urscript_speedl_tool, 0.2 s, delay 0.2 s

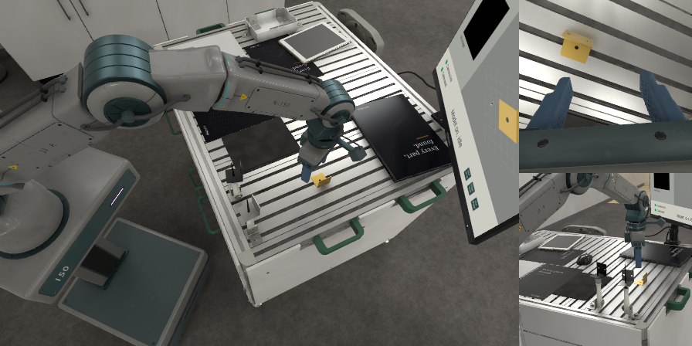R 125 614 391, -1 100 0, -63 -1 -78, 66. Camera 723, -2 85 52, 100 2 0

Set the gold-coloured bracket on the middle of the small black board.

speedl(in_tool([0.035, -0.050, 0.070, 0.00, 0.03, 0.67]), a=5)
rq_move(101)
